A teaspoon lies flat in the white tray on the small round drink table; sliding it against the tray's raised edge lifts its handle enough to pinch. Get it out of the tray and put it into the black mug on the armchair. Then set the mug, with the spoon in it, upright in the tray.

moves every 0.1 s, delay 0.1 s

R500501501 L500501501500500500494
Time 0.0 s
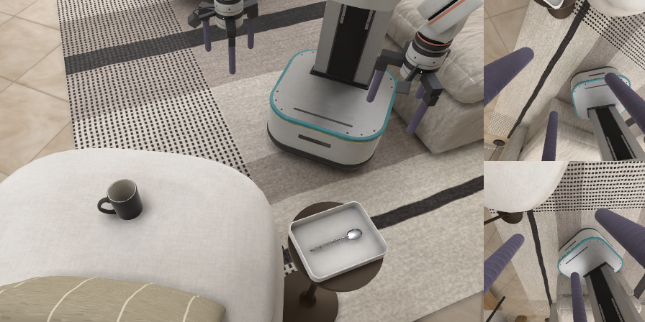C553 R490659450500600500409500541116e516530518 L587653395500600500409500542116e627532463

R495504496498501500500 L497504496499498500500
R485510489495503501500 L491509489498496501474
R475518480492505501500 L485516480497493502500
R467523474490506501500 L480522473497491503479
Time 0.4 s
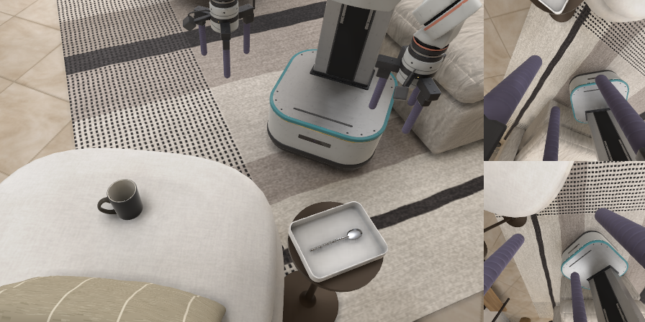C553 R486662447499600495410501544116e514531517 L584655391499600498407500538090e625534462

R462525471489506501500 L477524469496489503500
R461525471488507501500 L476524468495488503485
R461524471488507502500 L475524469495489503500
R462524471488507502500 L476524469495489503490
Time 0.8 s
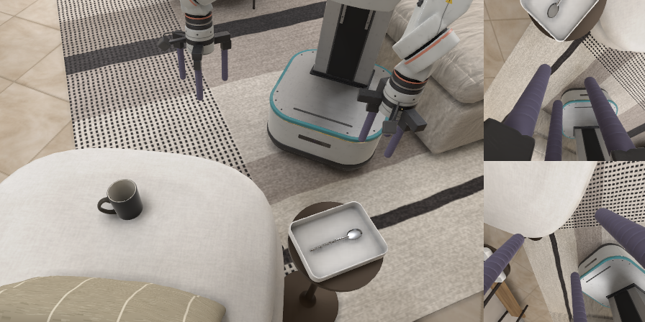C553 R467674432497597478416509553116e499542509 L572667376496600492402498520059e613546451

R462524470487507502500 L476525468494488504500
R461524470487507502500 L476525467494488504490
R461524471487507502500 L477524467495489503500
R462524471488507501500 L477524468495489503491
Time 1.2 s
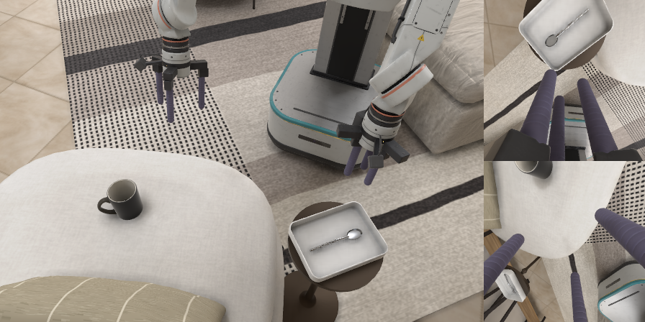C553 R450685419492592462421518559116e485555505 L562678361494599484400494503038e603560443

R462523470488507501500 L476524468495488504500
R461523470487507502500 L476524467494488504495
R462523470487507502500 L477524467494489503500
R462523471487507502500 L477524468495489503500
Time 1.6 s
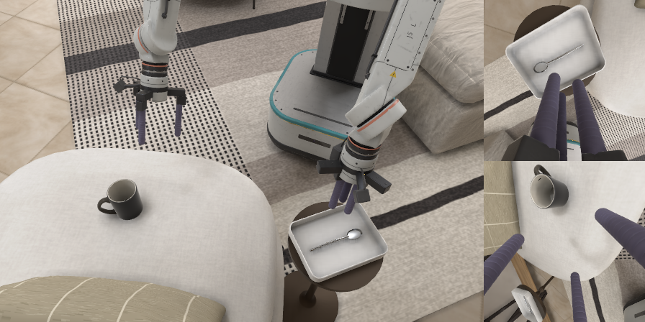C553 R433695406486584448428527563116e472573503 L551688347493597476402490486023e595577438

R468523474490506502500 L479522470495489503500
R477523479493504501500 L482519474495491503500
R484521481494503501500 L484516477496492503500
R490521484 L487514480496493503500
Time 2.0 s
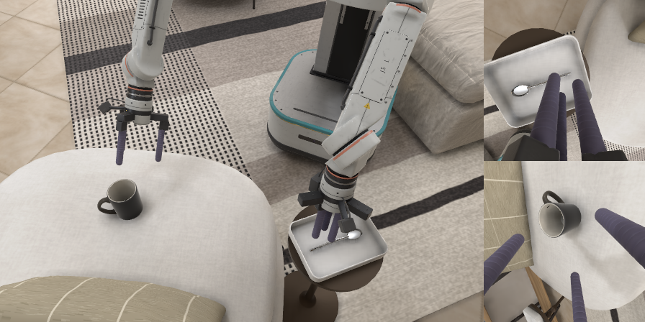C553 R423705397481578441431533565116e467587501 L543696336493595471404485474023e592593434

R495520487 L491512484497495502500
R499512492 L495506492498497501500
R501504497
hold
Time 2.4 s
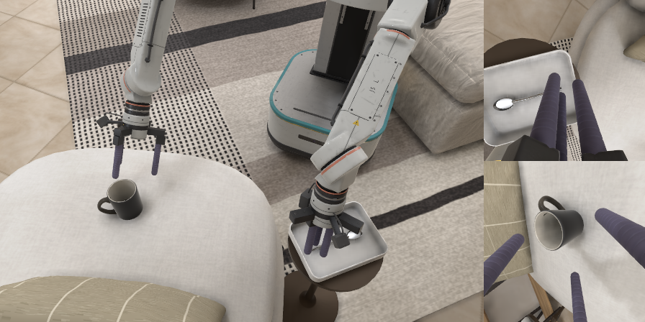C553 R420712392480577439432534565116e466598498 L539700330494594467407483468023e591609432

L502500501
hold
hold
hold
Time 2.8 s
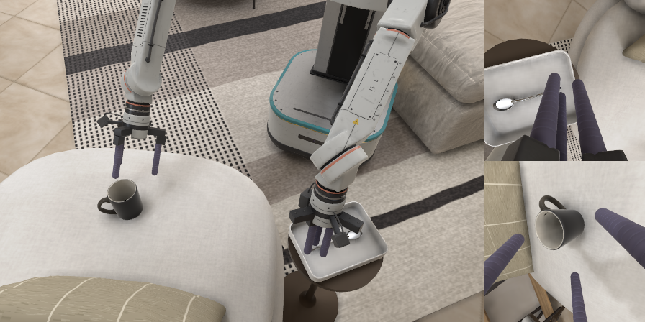C553 R420712392480577439432534565116e466599498 L539700330494594467407483468023e592609432

L502500502
R501499501 L502500503
L502500503
hold
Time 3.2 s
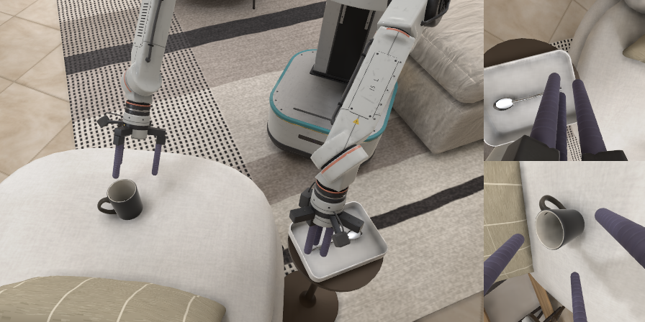C553 R420711392480577439432534565116e466598498 L539700331493594467407482468023e591608432

R501500500
hold
R501503498 L502504501
R499510494 L502513501501500500500
R497516489 L503520501501499500500
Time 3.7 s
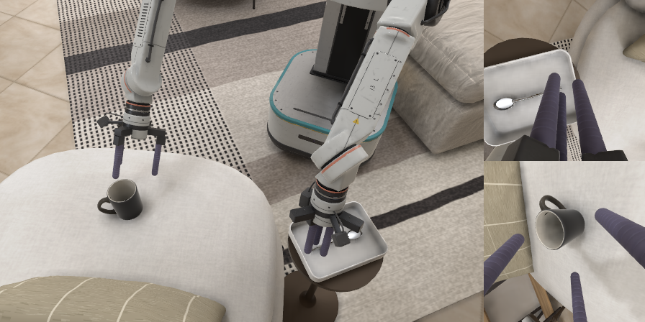C553 R420712391480577439432534565116e467601497 L539701331493594467407482468023e592610431

R496520485 L503523501501499500500
R496519485 L502518501
R497517488 L502514502
R498513491 L504508502
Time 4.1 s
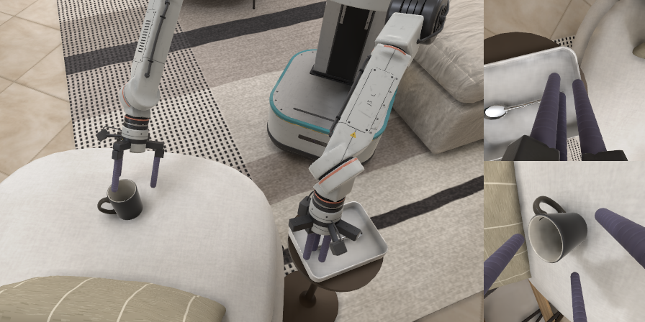C553 R419720386480577439432534565116e469611493 L540710331494595469407483467023e593619431

R499509494 L510504505
R499505495 L514500506
R499503497500500500491 L516499508
L518500508
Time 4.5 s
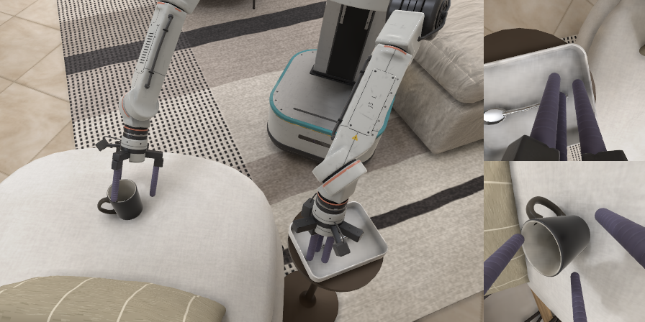C553 R417725382480577439432534565116e471620491 L543712332494595468407483467023e592613431

R501501501499500500460 L512500507500504498500
R501499501499500500460 L499499505500511496500
L492500505500516495500
L495500506500517494500
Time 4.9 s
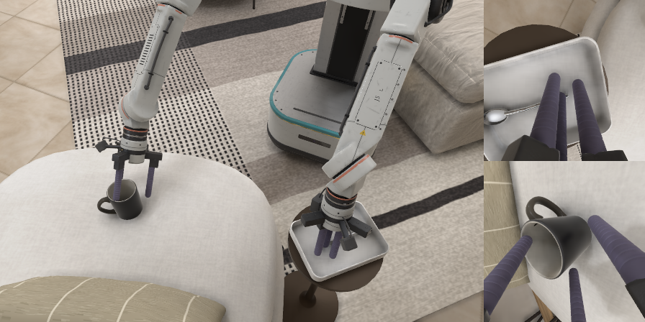C553 R417725382481577439432534565093e471621491 L546711334494595469403487478023e592606431

L502500507502517494500
L507500507505517495500
L513501507508515495500
R501500501 L518502508511512495500
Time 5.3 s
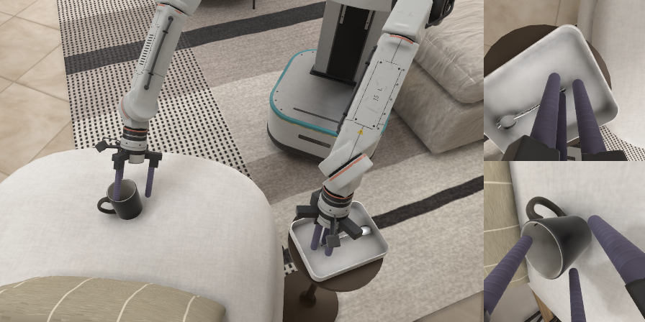C553 R417725382481577439432534565093e471621491 L546711337495596473400495500023e594606430

L521503510514509496500
L521503510515506497500
L518503508511504499495
L511504506
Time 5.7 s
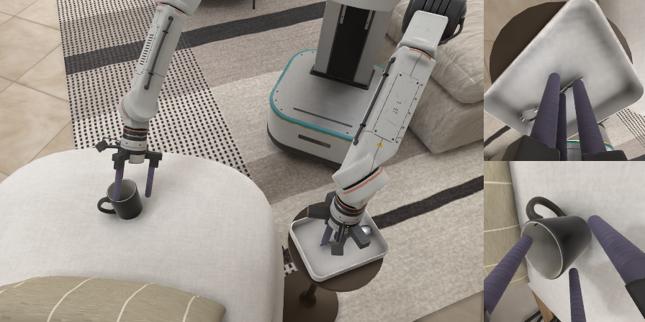C553 R417725382481577439432534565093e471621491 L554712340498600493401499514023e600616426

L504502504
L501502503499500500500
L501502502499500500492
hold
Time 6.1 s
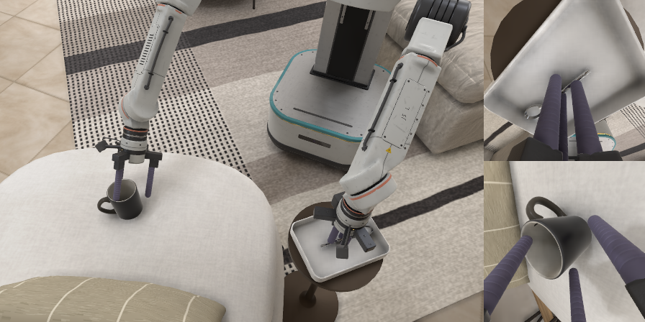C553 R417725382481577439432534565093e471621491 L556713341498600496401499516018e602616425

hold
hold
L502502501500500500497
L502502501500500500497
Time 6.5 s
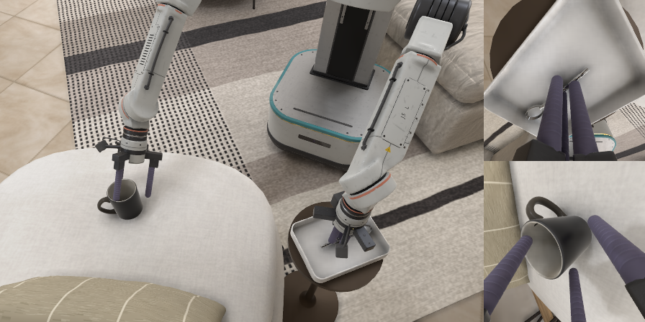C553 R417725382480577439432534565093e471621491 L556713341498600496401499516013e602617425

L502502502500500500497
L502502502499500500497
L502502502499500500497
L502502502500500500497
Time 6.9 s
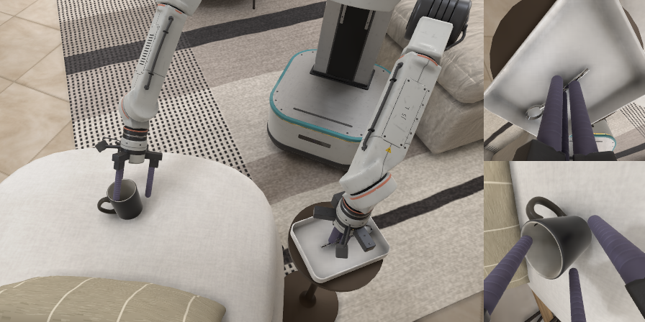C553 R417725382480577439432534565093e471621491 L556713341498600496401498516013e602616425

L502502501500500500497
R501499501 L502501501500499500497
R501491502 L501497501499499503500
R503481503 L500490502498500506500
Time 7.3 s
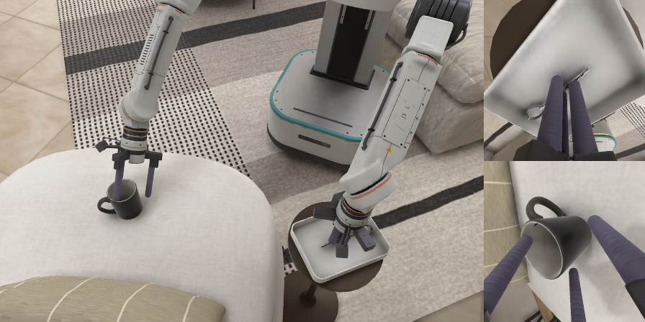C553 R418725382481577439432534565093e471619491 L556713341497600496401498516013e602613425

R507470500 L500481504496500508500
R513466498 L500473505496500510500
R520464494500498501500 L500465505496500511500
R526465492500496501500 L499459505496501510500
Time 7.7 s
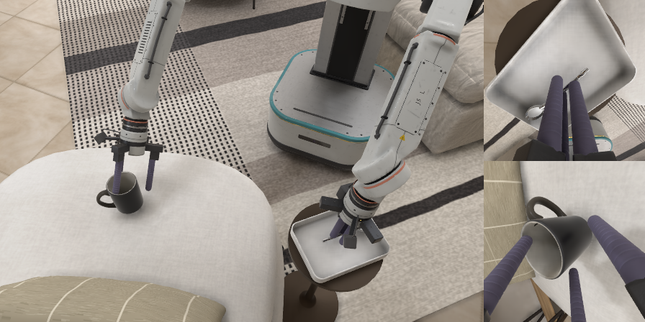C553 R421713382481577439432534564093e471604491 L556704342484598491402486516013e607591425

R533469491501492500500 L496453505497502508500
R536473490501488500500 L495449504499502506500
R538476490500486501500 L494448503499502505500
R539478490500485501500 L493448503499503504500
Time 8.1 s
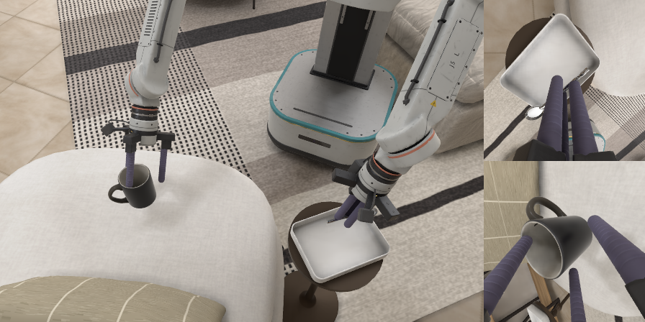C553 R435700378489577438423533555093e473592492 L554682344473595487405476519013e614573429

R540480490500485500500 L490448504499504505500
R539483490501485500500 L488451505499505507500
R539488490501485501500 L484463506498507511500
R540491489500485501500 L478476508498509514500
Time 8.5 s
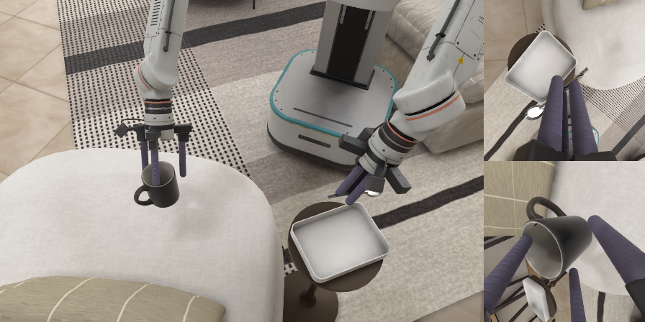C553 R450693374501578438413532539093e474589493 L550663345465593487408469525013e618565432

R540492489500485500500 L477485508498510515500
R539492490500485500500 L478488508498510515500
R538492490500485501500 L479489508498510515500
R539493490500485501500 L479490508499510516500
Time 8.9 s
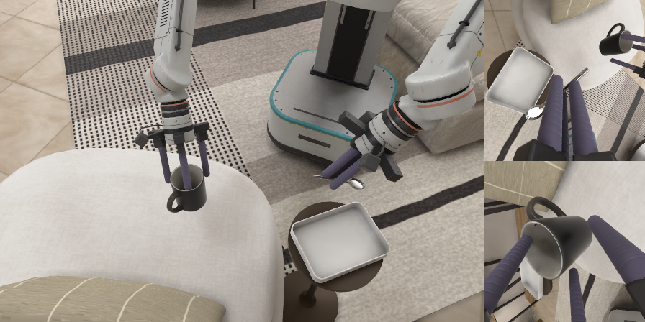C553 R468689369514579440407531518093e475590491 L540654348445583490421452539013e628565429

R540495489501485500500 L481490507500510516500
R539497489501485500500 L482491506500510515500
R539499490500485500500 L482491506500510516500
R538499490500485500500 L482491506501510516500
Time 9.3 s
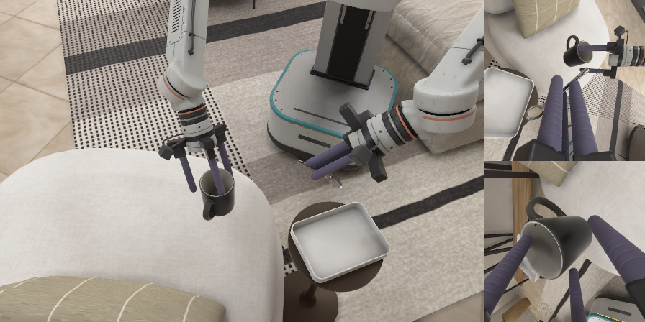C553 R485687364527580447405530497093e480593486 L531650351427568499441437550013e636573423

R540499489500485501500 L484490504502509515500
R542499488500487501500 L484489504502510515500
R542499488500489500500 L482491504502510515500
R540500490499491500500 L481496503503509515500
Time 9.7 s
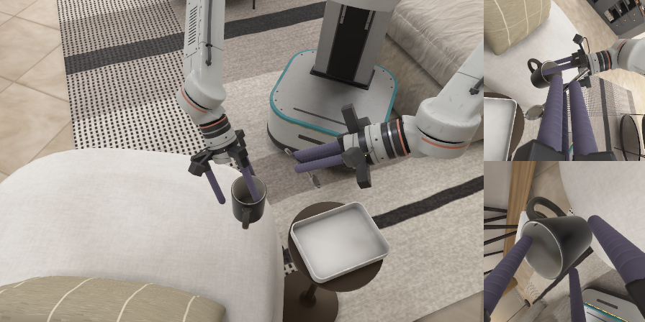C553 R502687358537581455407529476093e487599479 L523645352414550513464425556013e638587418

R532499492499494500500 L480505502502507511500
R522499495500496500500 L482512501501504507500
R511498498 L488509503
hold
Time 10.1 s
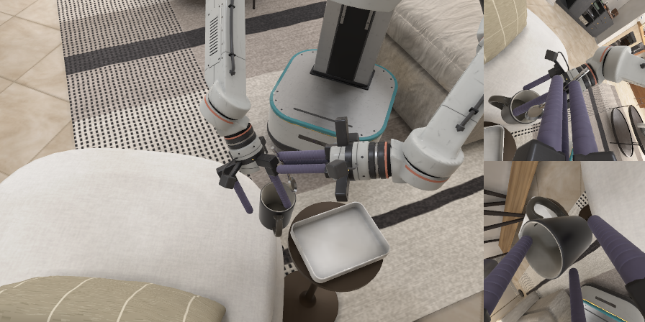C553 R517687354541581459410528466093e496603473 L514647352409535524484419556013e628604416

R500499502499500499500 L500499502
hold
hold
hold
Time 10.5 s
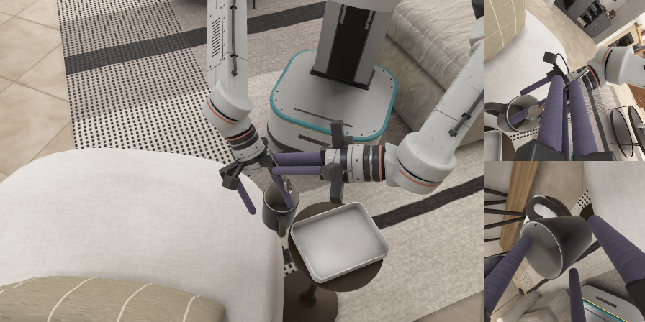C553 R517687354542581459411529466093e496604474 L514647352409534523484419556013e628604416

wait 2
R500499502 L500499502
hold
L500500503
hold
L500500502
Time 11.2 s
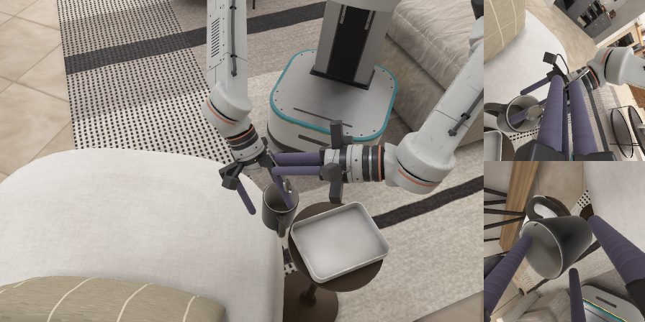C553 R517687354542581459411529466093e496604474 L513647353409534523484419556013e628604416

L500505502
R500499502 L501517502
L501528502
L501535503500500501500
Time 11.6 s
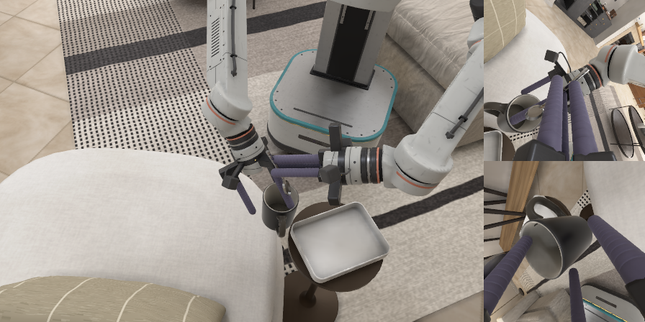C553 R517687354542581459411529466093e496604474 L513651353409534523484419556013e627606416

L501537503
L501536503
L501530502
L501523503
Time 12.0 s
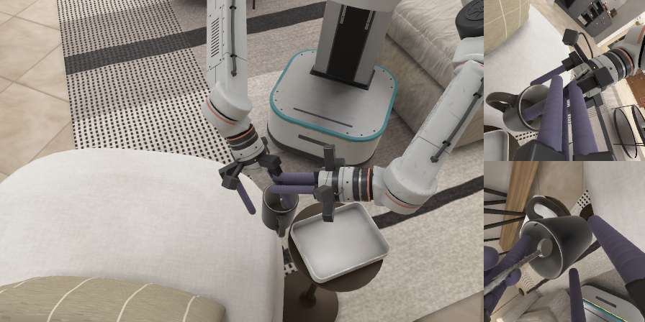C553 R517687354542581459411529466093e495603474 L514668353409533523485418556013e624618417

L500515503
L500509502
L501506501499500500507
hold
